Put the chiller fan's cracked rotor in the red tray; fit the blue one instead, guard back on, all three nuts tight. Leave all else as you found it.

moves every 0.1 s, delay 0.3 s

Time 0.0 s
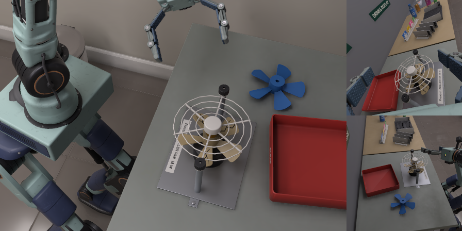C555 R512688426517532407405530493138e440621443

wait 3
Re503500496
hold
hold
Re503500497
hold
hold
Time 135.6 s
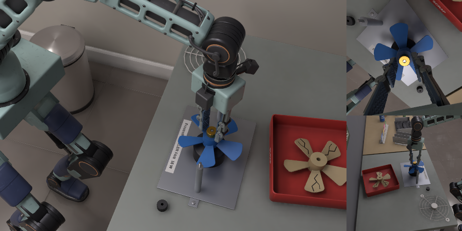C555 R525726402499600500579501439035e444640433

R500500500500442500500
R500500500500442500500
R500500500500443500500
R500500500500443500500
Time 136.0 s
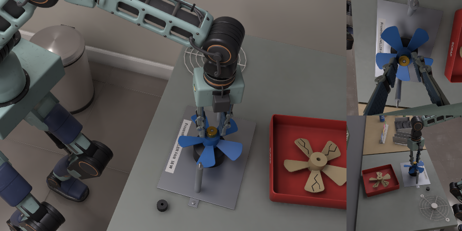C555 R525726402499600500597500522035e443640428

R500501500500441501500
R500501500500441501500
R500500500500442500500
R500499500501442500500
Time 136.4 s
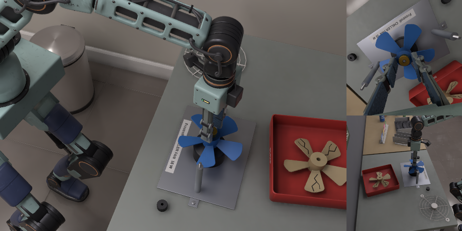C555 R525726402500600500555500584035e441640424

R500500500500442500500
R500501500500443500500
R499500501500442500500
R500500500500441500500e497506486
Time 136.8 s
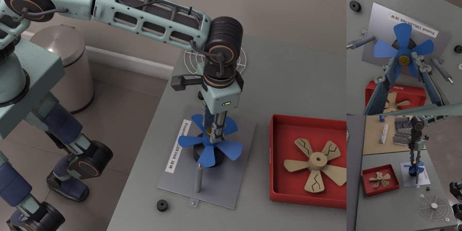C555 R525726402499600501459499591035e440642419

R500500500500441500500
R500500499500442500500
R500500500500442501500
R500501500500442501500
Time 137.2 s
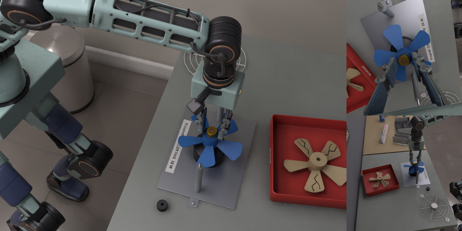C555 R525726403499600500403499526035e439643414

R500501500500442500500
R500501500500446500480
R500501500500466500500
hold
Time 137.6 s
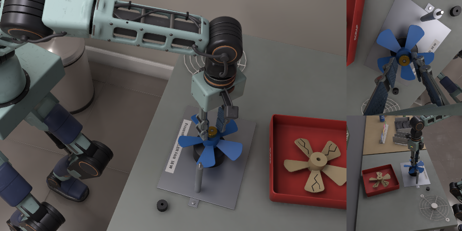C555 R525726402499600500419499442035e438646409

hold
hold
hold
R500500500500504500500
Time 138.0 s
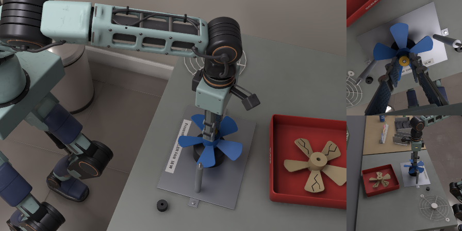C555 R525726402499600500458500409024e438647406

R500500500500524500500
R500500500500545500500
R500500500500554500500
R500500500500557500500
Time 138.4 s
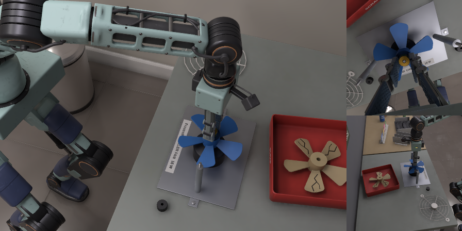C555 R525726402499600500456500410024e438647406

R500500500500556500500
R500500500500557500500
R500500500500556500500e501496508
R500500500499556500500
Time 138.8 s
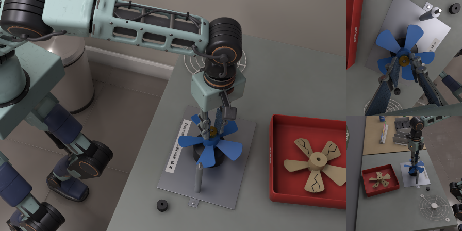C555 R525726402499600501406499465024e439645411

R500500500499556500500
R500500500499556500500
R500500500500556500500
R500500500499555500500
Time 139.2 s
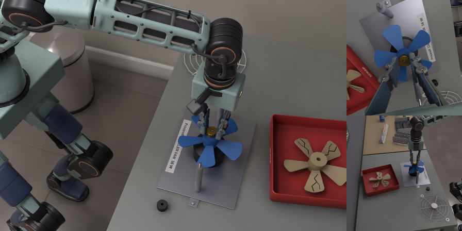C555 R525726402499600501408499539024e440643415

R500500500499557500500
R500500500499556500500
R500500501499557500500
R500500501499556500500
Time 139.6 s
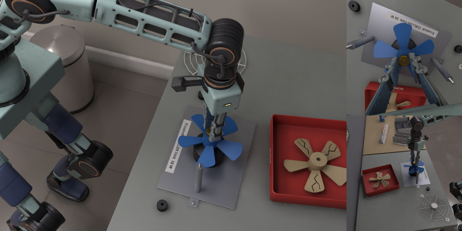C555 R525726402499600501480499598024e441642421

R500500501499555500500
R500500501500557500500
R500500501500556500500
R500500501499556500500
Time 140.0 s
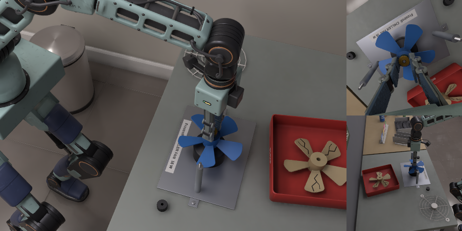C555 R525726402499600501560500580024e442641425

R500500501500557500500
R500500501500556500500
R500500501500557500500
R500500501500556500500
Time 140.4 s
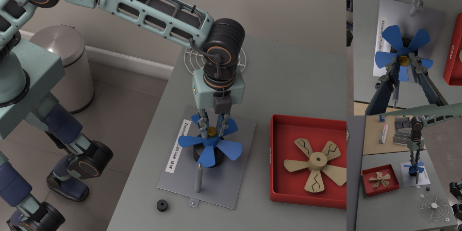C555 R525726402499600500600501506024e444641430

R500500501500556500500e503501507
R500500500500558500500
R499500500500557501500
R499500500500553501500
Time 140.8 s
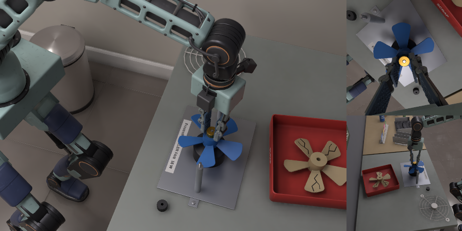C555 R526726403499600501571501430025e445641434

R499500500500534500500
R499500501499512500500
hold
hold
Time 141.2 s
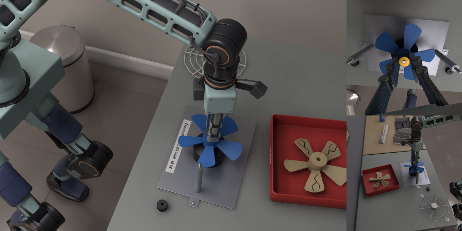C555 R526726402499600501495501400024e447642438

R500500500500508500500
R500500500500516500500
R499500500500519500500e505503508
R499501500501519501500e512509523
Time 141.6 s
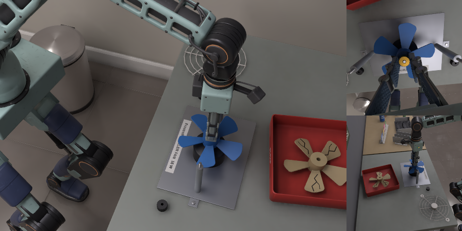C555 R526726402499600500485500401024e447642439

R499502500500519501500e520516535
R500501500499517501500e521520537
R500500500499510500500
Re505506509
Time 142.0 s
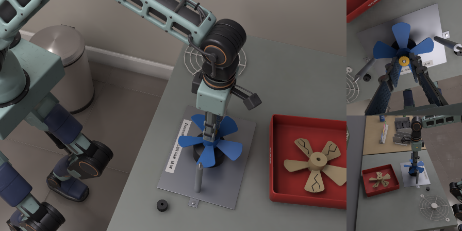C555 R525726402499600502461501408025e450643443

hold
hold
R500500500500500500516
R500499500
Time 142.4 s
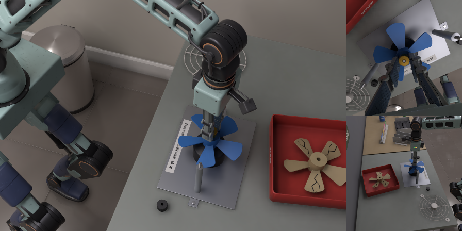C555 R525726403500600501447501415024e455648453

hold
hold
hold
hold
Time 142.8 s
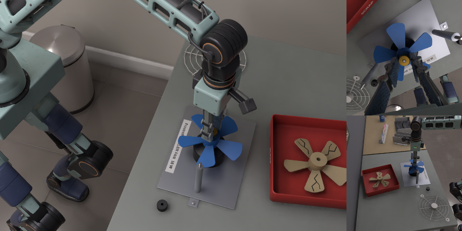C555 R525726403499600501447501415032e455649453

hold
R500500500500475500500
R500500500500450500500
R500500499500442500500
R500500499500442500500
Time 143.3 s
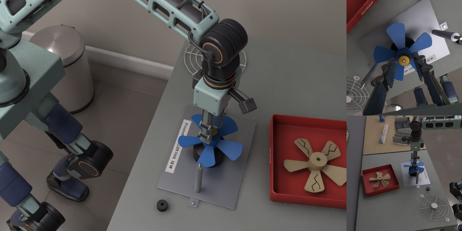C555 R525726403499600501451500413040e455649453

R500501500500442500500
R500500500500445500475
R500500500500467500500
R501500500501488500500
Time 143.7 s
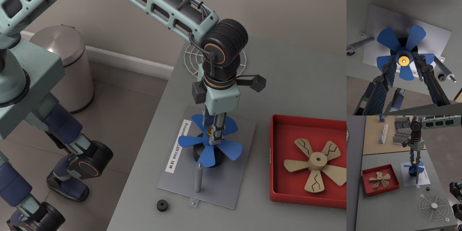C555 R525726402499600500537501407040e453646449

hold
hold
hold
R500500500500505500500
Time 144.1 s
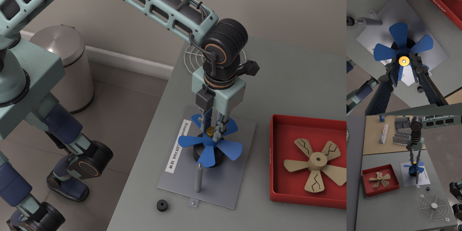C555 R526726402499600501571501430025e451644446

R500500500500525500500
R500500500499548500500
R500500500499557500500
R500500500500555500500e507507513
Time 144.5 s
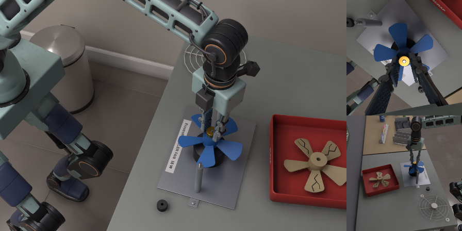C555 R526726402499600501566501425025e451645446

R500500500500535500500
hold
R500500500500502500500
hold
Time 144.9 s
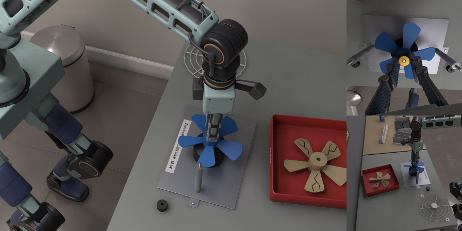C555 R525726402499600501494501400024e453647450

R500500500500501500516
hold
R500499500
hold
hold
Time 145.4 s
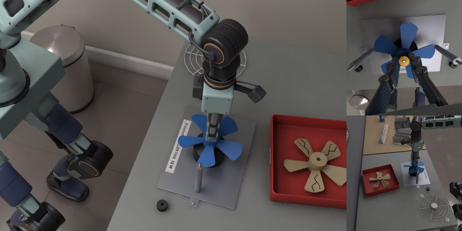C555 R526726402499600501490501400024e454647451

hold
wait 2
R500493500
R500485501500497499520
R499475505500483497500
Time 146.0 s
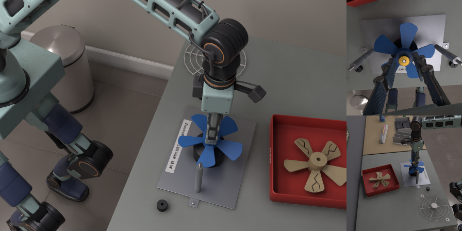C555 R526726402499600501490501401040e454647451

R500469512500467495500
R499474524499457492500
R499484536498450491500
R499493546496449491500
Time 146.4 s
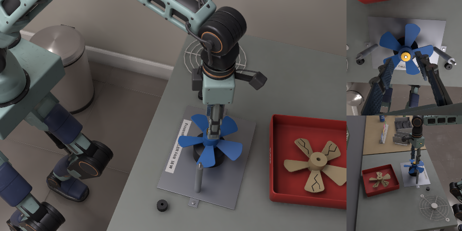C555 R525718404502600501507501400059e451644451

R499500551495450490500
R498504553494451490500
R498505553492452490500
R499506553491453490500
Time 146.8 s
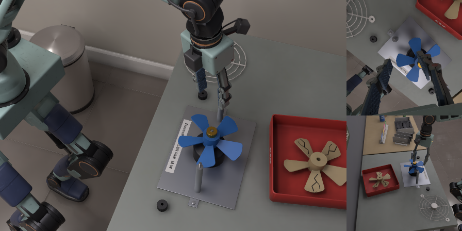C555 R525712421515599503572491431060e437633454

R499506553490453490500
R499505552488454490500
R499506552487455489500
R499509550485455488500
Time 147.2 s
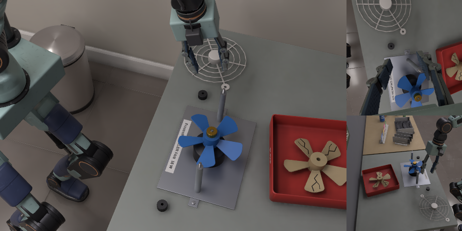C555 R524714444527596506596473499060e423626456

R500514546483454488500
R502521541481452487500
R504528531480454487500
R505535521479456487500
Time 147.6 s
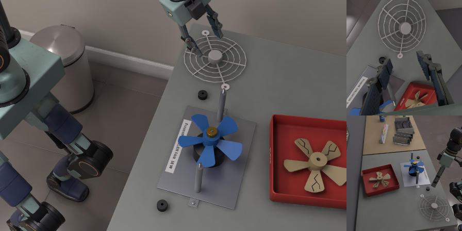C555 R524718467539592508567466566060e415623456

R506538513479461487500
R505530506485472490500
R503520502490482494500
R502509499495492498500
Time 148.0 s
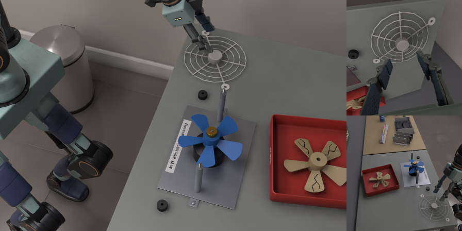C555 R526731479550586511503486599060e416624458

hold
hold
hold
R502505500
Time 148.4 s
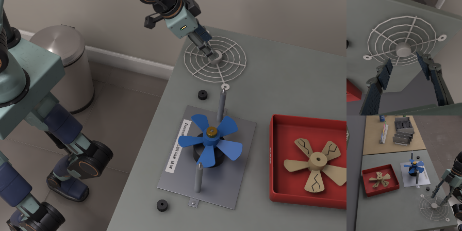C555 R527739480554583512478500598060e421626458

R505510501
R509516502
R510518503
R509516502
R506510501501500499500
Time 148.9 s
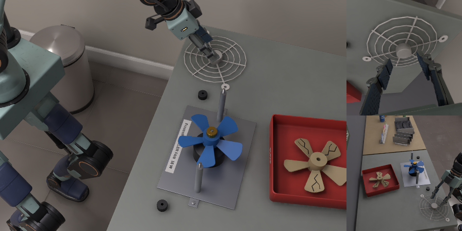C555 R528741480554584512479500598060e423627458

R503504501
R500502500500500500500
R500500501
R500499500500500500469
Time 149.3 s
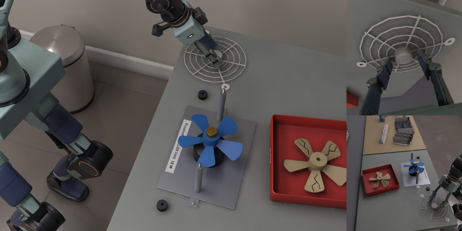C555 R532747481554583512479499598060e430630459

hold
hold
hold
hold
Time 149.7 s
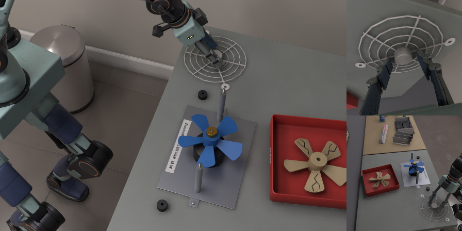C555 R532748481554583512479499598058e430630459

hold
hold
hold
R500493500
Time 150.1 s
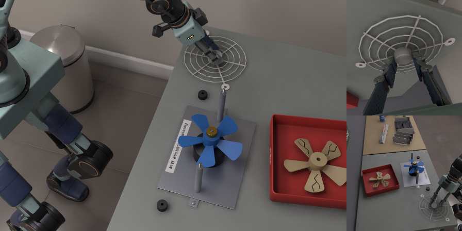C555 R532748481554583512479499598038e430630459

R500484500
R500469500500503500500
R500457500500505501500
R500451499500506501500
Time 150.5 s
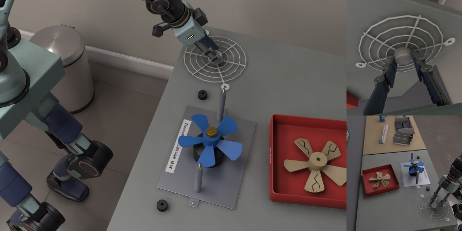C555 R532748481554583512479499598038e429630459

R500450495500507501500
R499451485500509501500
R498459473500509500500
R497471460500509500500
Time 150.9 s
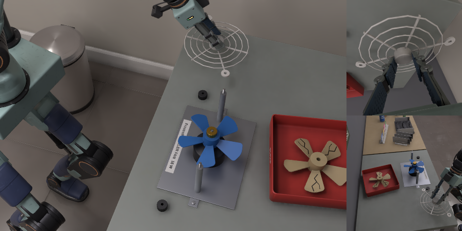C555 R532730481554584509485499599038e420626460

R495483452499509500500
R495491448499508500500
R495497448500507500500
R496499447500507500500
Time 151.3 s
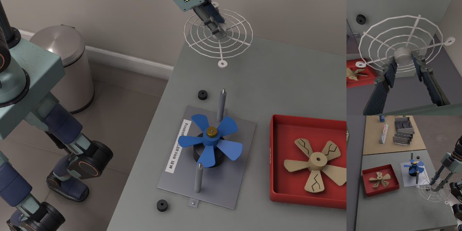C555 R531712470554584502498499600038e411622457

R495499447500507500500
R494499448499507500500
R494499447499507500500
R495499447500507500500
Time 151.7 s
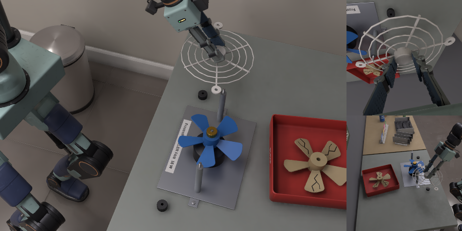C555 R529709450554584496508499600038e408621452

R495499446499508499500e505501497
R495501450499508499500
R496502457499507499500
R497505467499505499500
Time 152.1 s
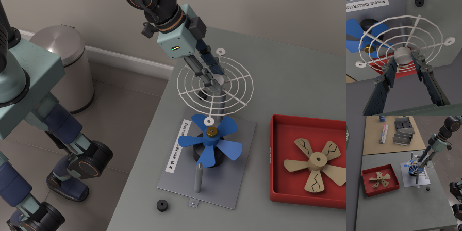C555 R526709423553584490520499598038e408621449

R498506480500503499500
R499504492500502500500
hold
hold
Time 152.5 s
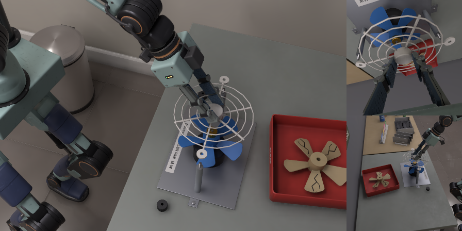C555 R525710405553583484529499596038e411622447

hold
hold
hold
hold
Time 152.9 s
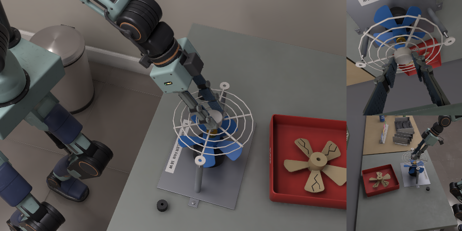C555 R524711402553583483531499595038e411622447

R500500501
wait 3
R500503500
R500506500
R500508500
R500509500
R500509500
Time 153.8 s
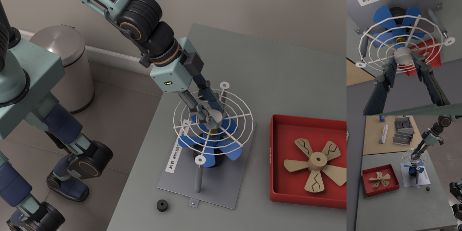C555 R524711403553583483531499595038e412622447

R500509500
R500507500
R500507500
hold
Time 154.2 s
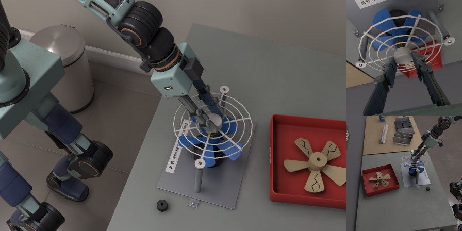C555 R524716403553583483531499595038e413623447

hold
hold
R499502500500500500520
R499501500
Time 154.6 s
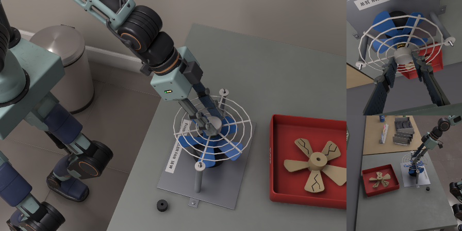C555 R524718402553583483531499595038e414623447

hold
hold
hold
hold
hold
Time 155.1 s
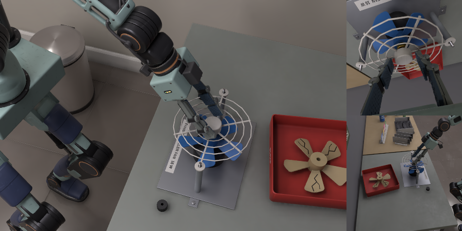C555 R524718402553583483531499595058e414623447

hold
R500494500
R500487501500499501488
R500480505499496503500
R500478511498494506500
R500482525497490510500
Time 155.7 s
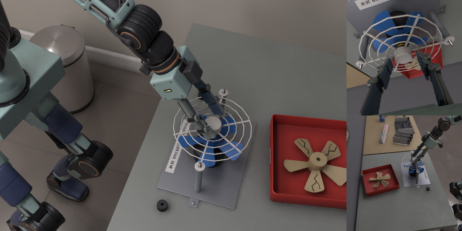C555 R524716402553583483531499595058e413623447

R500491538497487513500
R500499546497486513500
R500504548497486512500
R499508550498486512500
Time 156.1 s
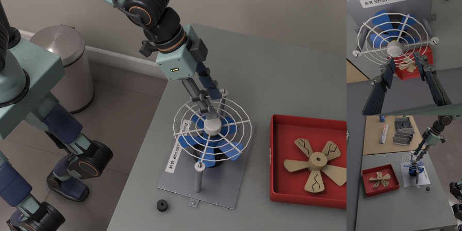C555 R524708411545588487518505598046e412622448

R499513548499485513500
R500520542499484513500e524510513
R500529537500483513500
R500538529501482513500
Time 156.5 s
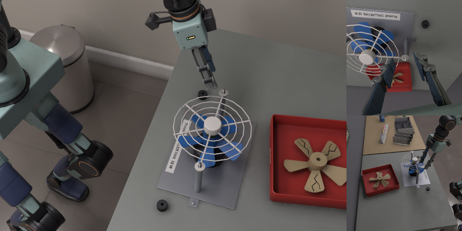C555 R524710432530595491495511599046e417624452

R499544516502484512500
R499545507502486511500
R500541502502487509500
R500529500502491505500
